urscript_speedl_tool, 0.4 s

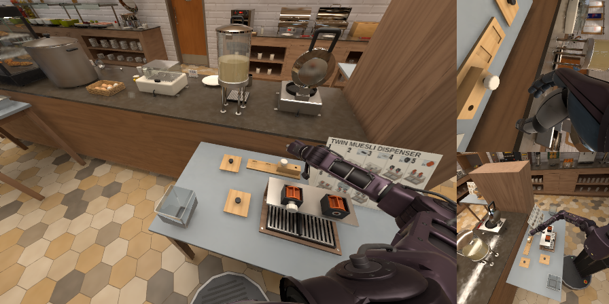R 317 510 490, 52 68 51, -72 3 70, 47, tips 13 9 105, 20 69 106, 6 69 106, -8 33 55, -18 33 50. Base. Head -14 46. Camera 713, 0 72 70, 100 0 0

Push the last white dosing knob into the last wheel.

speedl(in_tool([0.051, 0.062, 0.052, 0.04, 0.67, 0.22]), a=5)
rq_move(107)
set_thumb([0.000, 0.000, 0.000])
set_index([0.000, 0.000, 0.000])
set_middle([0.000, 0.000, 0.000])
set_ring([0.000, 0.000, 0.000])
set_little([0.000, 0.000, 0.000])
set_base([0.000, 0.000, 0.000])
set_head([0.00, 0.00])
